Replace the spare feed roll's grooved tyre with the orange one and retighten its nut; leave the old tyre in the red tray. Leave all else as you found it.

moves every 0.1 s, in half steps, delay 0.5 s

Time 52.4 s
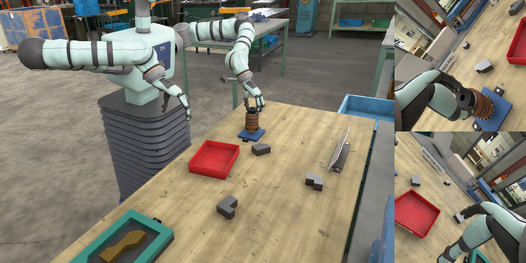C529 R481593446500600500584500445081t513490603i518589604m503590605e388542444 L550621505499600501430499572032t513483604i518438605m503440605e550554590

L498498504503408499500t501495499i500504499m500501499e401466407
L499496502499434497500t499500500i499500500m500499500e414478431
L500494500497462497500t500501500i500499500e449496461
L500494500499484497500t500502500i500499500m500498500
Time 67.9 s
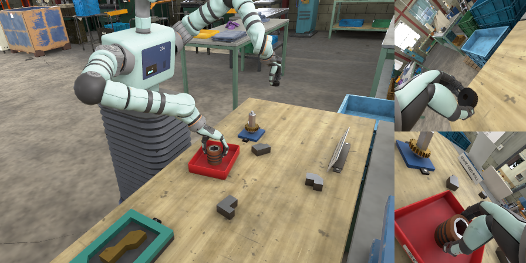C529 R510639458500600500598500478050t513507605i517570606m503569606e424566436 L580608547500600500435500424031t513484604i518438605m503441605e537523586

R498488504
R499474502
R499454502
R498432504
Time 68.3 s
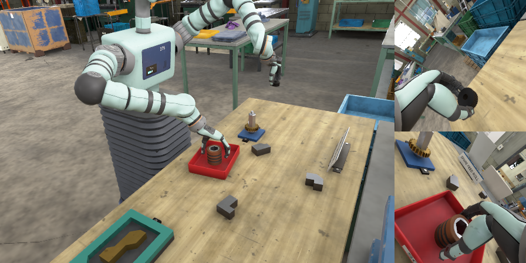C529 R510639457499600500598501478074t513496605i517583606m503582606e424566436 L580608547500600500435500424031t513484604i518438605m503441605e537524586

R499420502
R499420502
R499432502
R499450502
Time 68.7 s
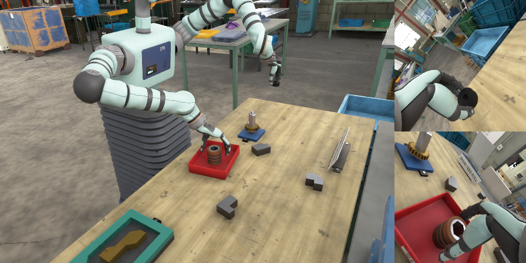C529 R510636457499600500598501478076t513495605i517583606m503583605e423564436 L580608547500600500435500424031t513484604i518438605m503441605e537524586

R499470502
Lt503488498
hold
hold
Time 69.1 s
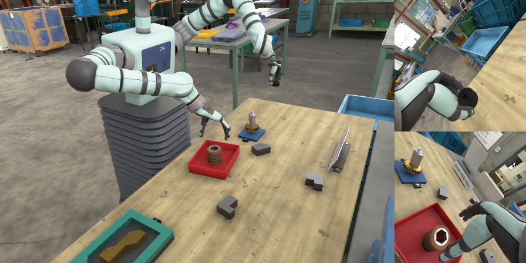C529 R510619457500600500598500478076t513495605i517583606m503583605e421556437 L580608547500600500435500424031t513484604i518438605m503441605e537524586

hold
hold
R498496504
hold
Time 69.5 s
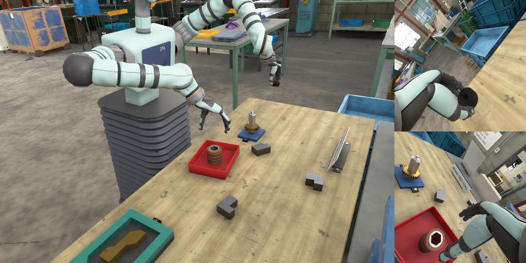C529 R510615457500600500598500478076t513495605i517583606m503583605e419553437 L580608547500600500435500424031t513484604i518438605m503441605e537524586

hold
R498498504
Lt500488498
hold
R499496502 B500496502
B499489505
B498481509
B497473512
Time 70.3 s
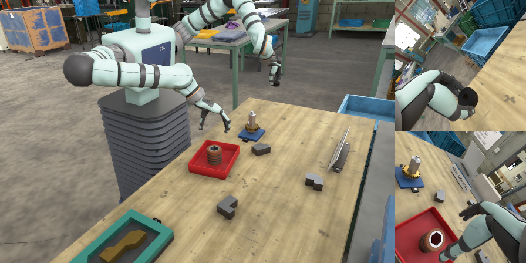C529 R510615458500600500598501478076t513495605i517583606m503583605e420553437 L580608547500600500435500424031t514484604i518438605m503442605e537524586

B497466515
B497459519
B496453522
B495448524
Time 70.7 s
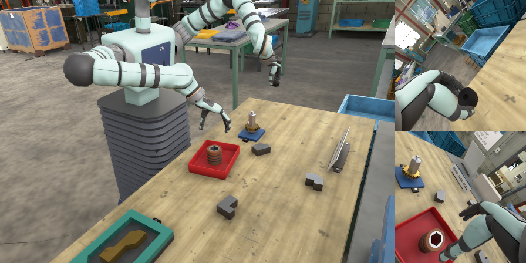C529 R510614457499600500598501479076t513495605i517583606m503583605e419553435 L579609547499600500436499423031t513484604i518438605m503441605e536524585

B495443526
B495439528
B495436530
B495433531
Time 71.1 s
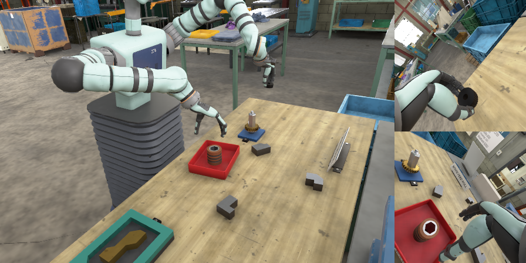C529 R506614449499600500599501483076t513495605i517583606m503583605e417553423 L571608542500600500440500420031t513484604i518438605m503441605e526523578

B495432531
B495431531
B495432531
B495433531
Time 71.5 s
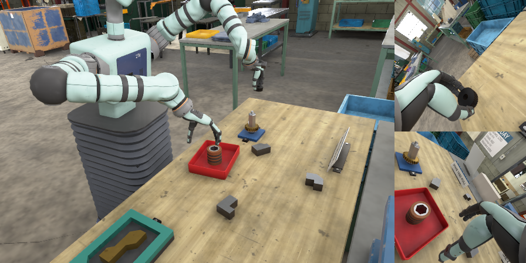C529 R501614438499600500600501490076t513495605i517583606m503583605e413553403 L559608535500600500445500416031t513484604i518438605m503441605e510524566

B495435530
B495438528
B496442526
B496447524
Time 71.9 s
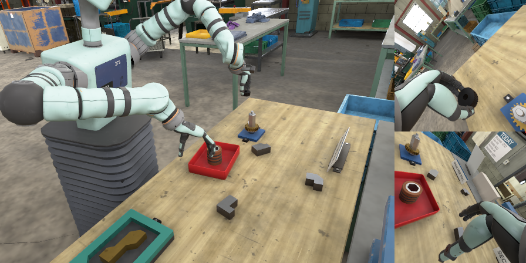C529 R496615421499600500600501500076t513495605i517583606m503583605e412553377 L544608523500600500454500411031t513484604i518438605m503441605e492524549

B496453522
B496459519
B497465516
B498473513
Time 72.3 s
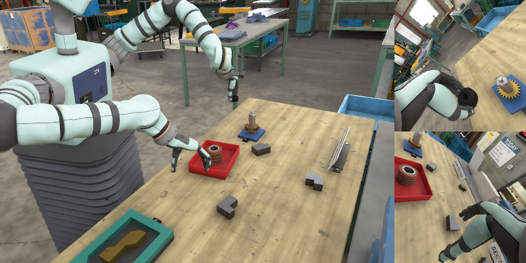C529 R492615401499600500599500510076t513495605i517583606m503583605e413553353 L529608508500600500463500407031t513484604i518438605m503441605e476524532

B498480510
B499487506
hold
hold
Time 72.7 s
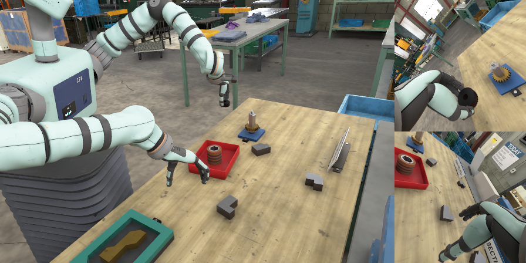C529 R490615389499600500599501517076t513495605i517583606m503583605e415553335 L520608498500600500470500405031t513484604i518438605m503441605e466524518

hold
hold
hold
hold
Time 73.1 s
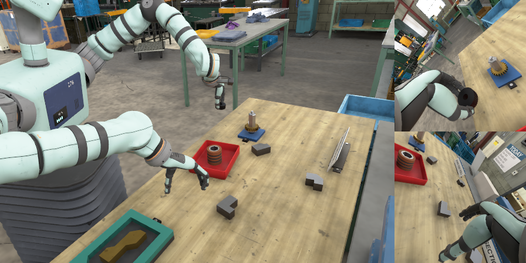C529 R490615384499600500598501520076t513495605i517583606m503583605e417553327 L517608493500600500473500404031t513484604i518438605m503441605e462524512

hold
hold
hold
R497496492500504500500
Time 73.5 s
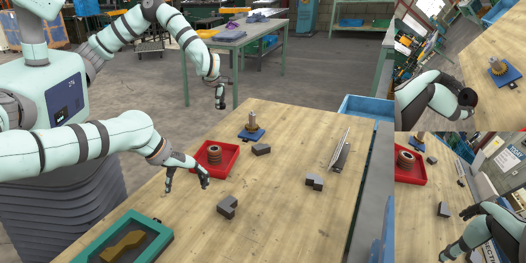C529 R490614384499600500598501520076t513495605i517583606m503583605e416553327 L517608494500600500473500404031t513484604i518438605m503441605e462524511

R498498475500508500500
R499500447500518500500
R500500424500528500500
R499500410500532500500
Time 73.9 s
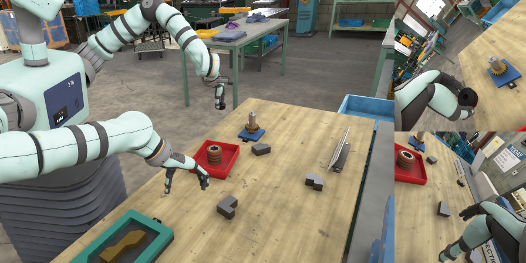C529 R490615383499600500598501520076t513495605i517583606m503583605e416553327 L517608493500600500473500404031t513484604i518438605m503441605e462524511

R501500402498534499500
R500500400498536499500
R499500402498536499500
R501500402500536500500
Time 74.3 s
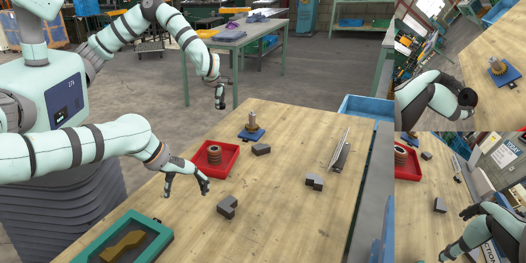C529 R490615377499600500599501513076t513495605i517583606m503583605e413552326 L517608494500600500473500404031t513484604i518438605m503441605e462524511

R501502400500536500500
R500500400498536499500
R499500402497534501500
R501500402498534499500
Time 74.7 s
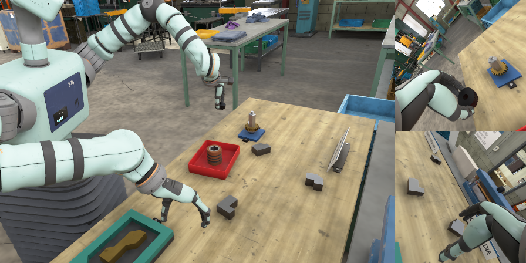C529 R491616355499600500599501487076t513495605i517583606m503583605e405552322 L517608493500600500473500404031t513484604i518438605m503441605e462524511

R501500402498536499500
R501500402498536499500
R501500402498536499500e524508504
R501500402498536499500e529508508
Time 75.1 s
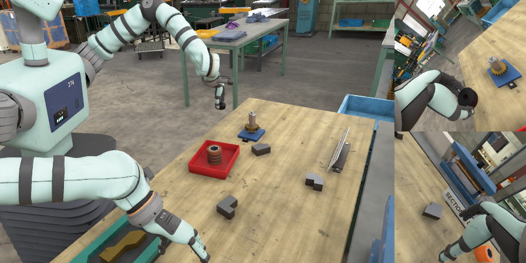C529 R491617333500600501592501460076t513495605i517583606m503583605e401552321 L517608493500600500473500404031t513484604i518438605m503441605e462524511

R502500403498532499500
R502510405497522501500
R501520411498512499500
R500532444498506499500
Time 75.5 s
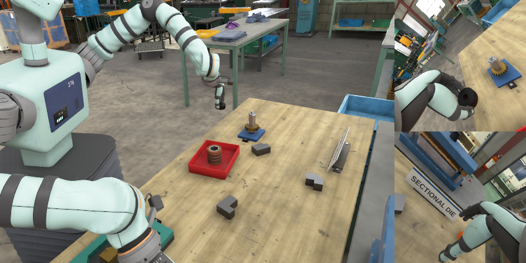C529 R492618310500600501577501436076t513495605i517583606m503583605e401554321 L517608493500600500473500404031t513484604i518438605m503441605e462524511

R501540478
R499526497
hold
R498496504
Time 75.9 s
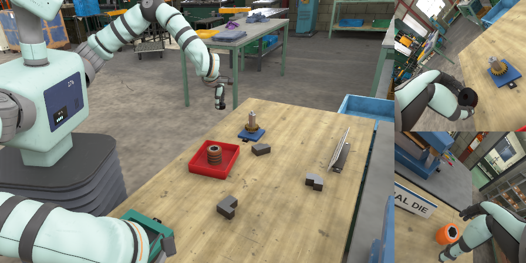C529 R492619287499600501560502420076t513495605i517583606m503583605e407557322 L517608493500600500473500404031t513484604i518438605m503441605e462523511

hold
R498500504
R500514504
R499530506
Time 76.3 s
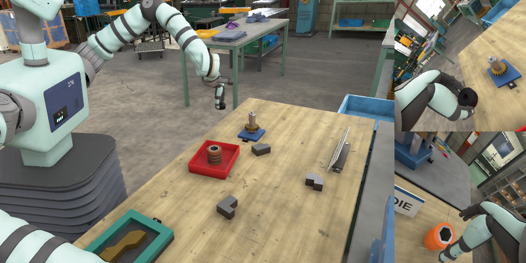C529 R492627279499600501558501419076t513495605i517583606m503583605e411563323 L517608493500600500473500404031t513484604i518438605m503441605e462523511

R498536506
R498536504t500502500i500498500m500497500
R498534504t500507500i500493500m500491500
R497528503t500511500i500489500m500488500
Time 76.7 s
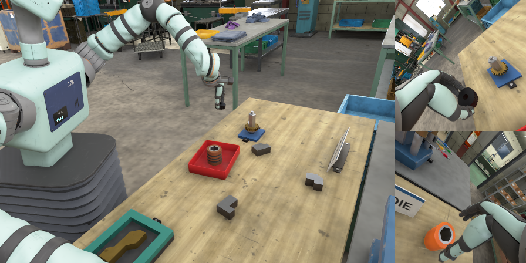C529 R492628279499600501558501419076t513495605i517583606m503583605e411563323 L517608493500600500473500404031t513484604i518438605m503441605e462523511

R497514503t500510499i500490499m500488500
Rt500509499i500490499m500488500
Rt500510500i500489500m500490500
R498496504t500499500i500495500m500498500
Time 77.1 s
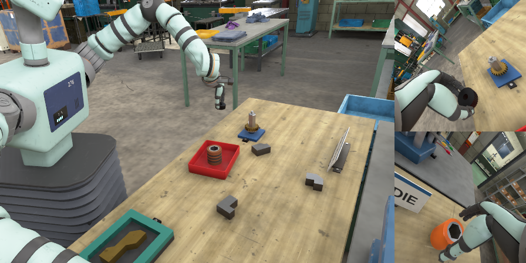C529 R493636280499600501558501419074t513496605i517583606m503582605e413567324 L517608493500600500473500404031t513484604i518438605m503441605e462523511

Rt500506500i500498500
Rt501516498i500493499m501497499
Rt502526496i500487498m501493498
Rt502526495i500486498m500492498
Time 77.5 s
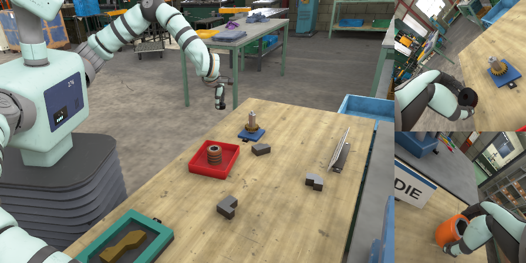C529 R493641279499600501558501419052t513507605i517571605m503570605e414570325 L517608493500600500473500404031t513484604i518438605m503441605e462523511

R497494501t502527495i500483497m500490498
R497492501
R498486504i499483497
R498474504500496500500
R497460503500492500500
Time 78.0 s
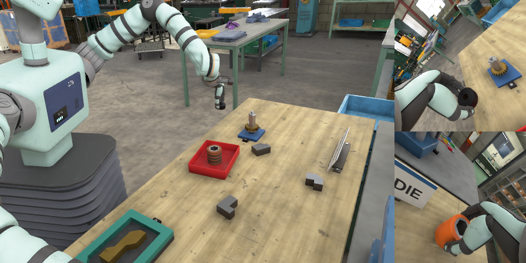C529 R493641280499600501558501419045t513509604i518567605m503566605e414570325 L517608493500600500473500404031t513484604i518438605m503441605e462523511

R496442505500486500500
R497424503500482500500
R498416506500480500500
R498414510501480498500
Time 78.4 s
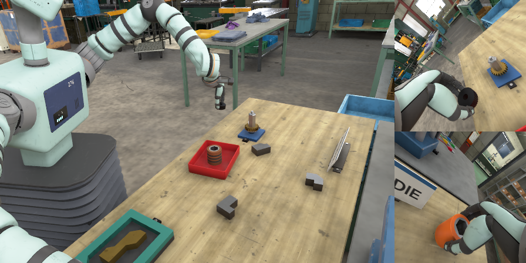C529 R493640279499600501558501419044t513510605i518567605m503566605e414570325 L517608493500600500473500404031t513484604i518438605m503441605e462523511

R499418528501480498500
R501428548500478500500
R504448571500476500500
R504468591500476500500
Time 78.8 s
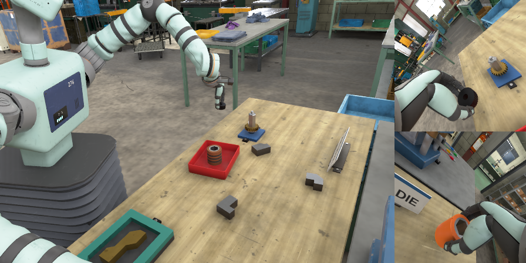C529 R493629279499600500566501425044t513510605i518567605m503566605e410564323 L517608493500600500473500404031t513484604i518438605m503441605e462523511

R505480600500476500500
R505486605500474500500
R506488607502474501500
R507488605502474501500
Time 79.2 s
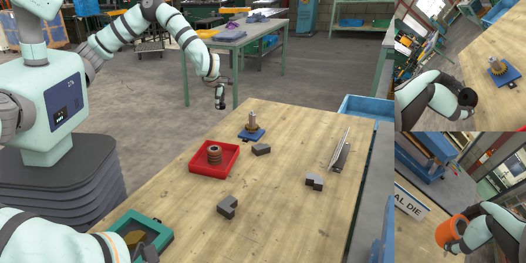C529 R493613283500600500576500435044t513510605i518567605m503566605e404555321 L517608493500600500473500404031t513484604i518438605m503441605e462523511

R505490605502474501500
R505490605502474501500
R506488603500474500500
R506490598500476500500
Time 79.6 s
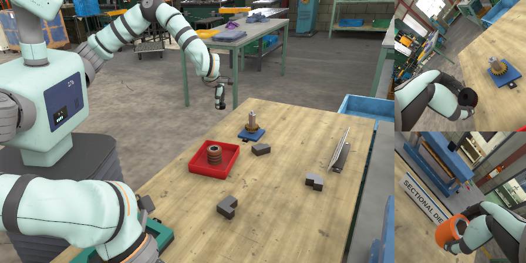C529 R495607306500600499588500453044t513510605i518567605m503566605e400552321 L517608493500600500473500404031t513484604i518438605m503441605e462523511

R505492585502480501500
R502492566502484501500e524496510
R500492546503488499500
R499492528501494498500
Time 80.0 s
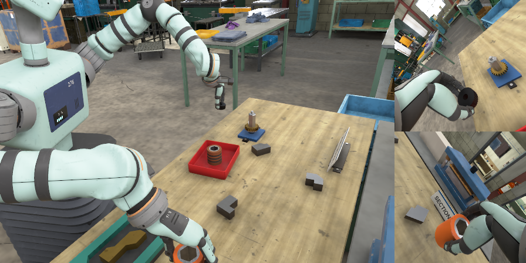C529 R496606328499600500596501471044t513510605i518567605m503566605e401551321 L517608493500600500473500404031t513484604i518438605m503441605e462523511

R498494514500498500500
hold
hold
hold
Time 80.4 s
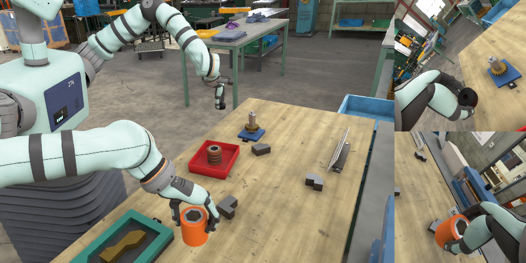C529 R498605347499600500599501487044t513510605i518567605m503566605e406550323 L517608493500600500473500404031t513484604i518438605m503441605e462524511

B500502499
B501507497
B502515493
B502523489
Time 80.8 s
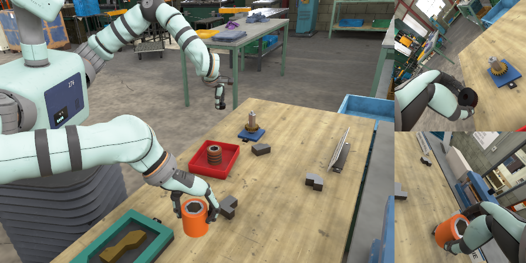C529 R498604350499600500599501490044t513510605i518567605m503566605e406550323 L517608493500600500473500404031t513484604i518438605m503441605e462524511

B503531485
B504538482
B505544479
B506550477
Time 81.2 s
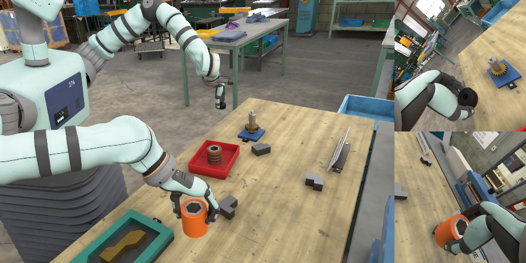C529 R498605350499600501599501489044t513510605i518567605m503566605e406550324 L517608493500600500472500404031t513484604i518438605m503441605e462524512

R499496502 B507555474
B507560472
B508564470
B508566469
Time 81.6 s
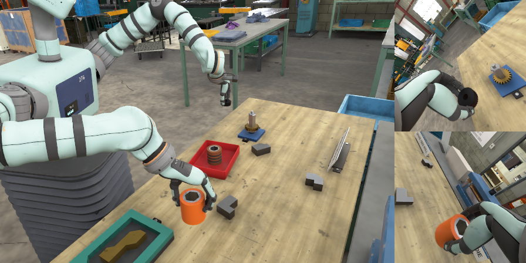C529 R496604360499600500599501484044t513510605i518567605m503566605e404550336 L523608502500600500467500405031t513484604i518438605m503441605e468524521

B508567468
Rt500526495 B509568468
B509568468
B508567468
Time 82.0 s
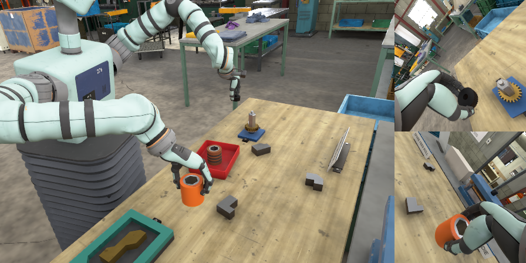C529 R496605372499600500597501477044t513510605i518567605m503566605e402550357 L533608511500600500461500408031t513484604i518438605m503441605e480524536

B508565469
B508562471
B507559473
B506554475
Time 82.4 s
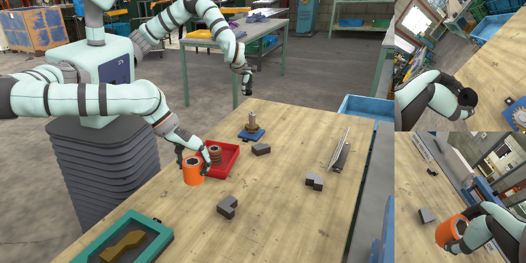C529 R496604391500600500594501466044t513510605i518567605m503566605e401550383 L548608526500600500451500413031t513484604i518438605m503441605e497524554

Rt502526495m501490498 B506548477
B505542480
B504536483
B503529486
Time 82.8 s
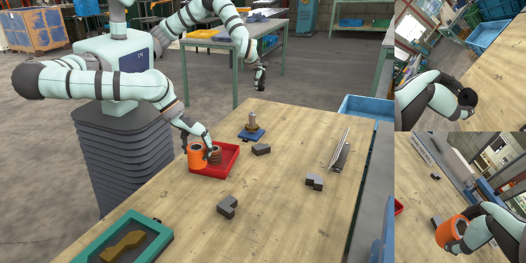C529 R498604407499600500591501458044t512510605i518567605m503566605e402550408 L563608536500600500443500418031t513484604i518438605m503441605e515524569

B502521490
B501513494
R494496498 B501506497
hold
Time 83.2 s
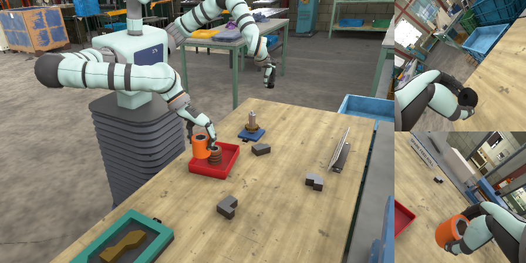C529 R500604418499600500588501452044t512510605i518567605m503566606e405550427 L573609542500600500438500422031t513484604i518438605m503441605e529524580

Rt503526495
hold
hold
hold
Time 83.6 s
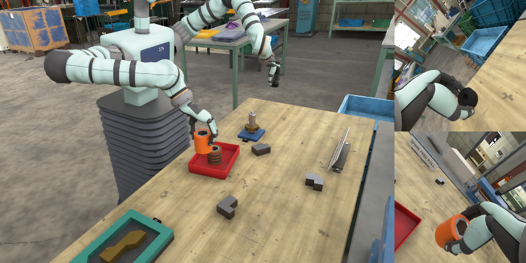C529 R502604423499600500586501449044t512510605i518567605m503566606e407550436 L579609546500600500435500424031t513484604i518438605m503441605e536524584

R506494516
R513496525
R521496542
R531494559
